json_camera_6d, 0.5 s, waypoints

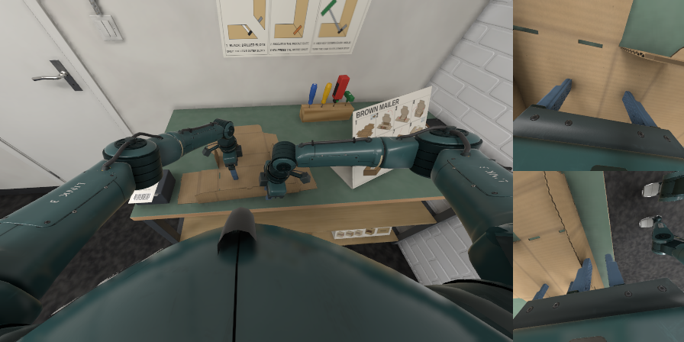R 42 75 601, -13 53 84, 10 85 -52, 26. L -91 -14 740, 10 61 78, -9 -78 62, 94. Base. Head -4 51. Camera 585, 0 -62 -78
{"right": {"position": [0.042, 0.075, 0.601], "rotation": [0.986, -0.012, 0.164, 0.097, 0.846, -0.524], "gripper": 0.026}, "left": {"position": [-0.091, -0.014, 0.740], "rotation": [-0.990, 0.137, 0.026, -0.091, -0.778, 0.621], "gripper": 0.094}, "base": [0.000, 0.000, 0.000], "head": [-0.078, 0.899]}

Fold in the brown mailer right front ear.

{"right": {"position": [0.064, 0.112, 0.580], "rotation": [0.991, -0.042, 0.127, 0.095, 0.891, -0.443], "gripper": 0.040}, "left": {"position": [-0.091, -0.008, 0.746], "rotation": [-0.991, 0.134, 0.032, -0.085, -0.779, 0.621], "gripper": 0.094}, "base": [0.000, 0.000, 0.000], "head": [-0.078, 0.898]}
